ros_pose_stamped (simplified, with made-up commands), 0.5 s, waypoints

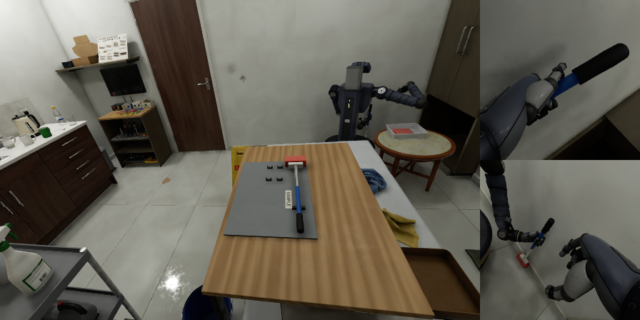R 355 -310 668, 6 9 -99, 55 83 10, 41, tips 15 8 124, 15 85 125, 7 43 74, -10 40 66, -21 39 60. L 483 -133 442, 44 -83 34, -83 -53 -21, 0, tips 64 -97 78, 23 -40 62, 6 -39 53, -12 -37 47, -28 -36 56. Base. Camera -2446 -569 1583, 62 59 -51, 61 -78 -14
right_pose: {position: {x: 0.3554, y: -0.3100, z: 0.6679}, orientation: {x: 0.286, y: 0.957, z: 0.049, w: 0.014}}
right_gripper: {position: 0.0414}
right_thumb: {thumb_x: 0.0151, thumb_y: 0.0078, thumb_z: 0.1239}
right_index: {index_x: 0.0150, index_y: 0.0852, index_z: 0.1253}
right_middle: {middle_x: 0.0066, middle_y: 0.0432, middle_z: 0.0740}
right_ring: {ring_x: -0.0099, ring_y: 0.0400, ring_z: 0.0661}
right_little: {little_x: -0.0215, little_y: 0.0393, little_z: 0.0597}
left_pose: {position: {x: 0.4828, y: -0.1326, z: 0.4417}, orientation: {x: 0.458, y: -0.349, z: 0.743, w: 0.340}}
left_gripper: {position: 0.0000}
left_thumb: {thumb_x: 0.0641, thumb_y: -0.0971, thumb_z: 0.0784}
left_index: {index_x: 0.0226, index_y: -0.0397, index_z: 0.0618}
left_middle: {middle_x: 0.0057, middle_y: -0.0391, middle_z: 0.0527}
left_ring: {ring_x: -0.0118, ring_y: -0.0372, ring_z: 0.0469}
left_little: {little_x: -0.0280, little_y: -0.0360, little_z: 0.0557}
base: {forward: 0.0000, left: 0.0000, turn_left: 0.000}

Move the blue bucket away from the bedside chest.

right_pose: {position: {x: 0.3551, y: -0.3100, z: 0.6677}, orientation: {x: 0.286, y: 0.957, z: 0.050, w: 0.014}}
right_gripper: {position: 0.0418}
right_thumb: {thumb_x: 0.0151, thumb_y: 0.0079, thumb_z: 0.1239}
right_middle: {middle_x: 0.0066, middle_y: 0.0440, middle_z: 0.0734}
right_ring: {ring_x: -0.0100, ring_y: 0.0408, ring_z: 0.0660}
right_little: {little_x: -0.0207, little_y: 0.0393, little_z: 0.0591}
left_pose: {position: {x: 0.4688, y: -0.1074, z: 0.4439}, orientation: {x: 0.445, y: -0.356, z: 0.751, w: 0.333}}
left_thumb: {thumb_x: 0.0644, thumb_y: -0.0960, thumb_z: 0.0798}
left_index: {index_x: 0.0224, index_y: -0.0408, index_z: 0.0575}
left_middle: {middle_x: 0.0051, middle_y: -0.0435, middle_z: 0.0528}
left_ring: {ring_x: -0.0126, ring_y: -0.0406, ring_z: 0.0460}
left_little: {little_x: -0.0287, little_y: -0.0382, little_z: 0.0521}
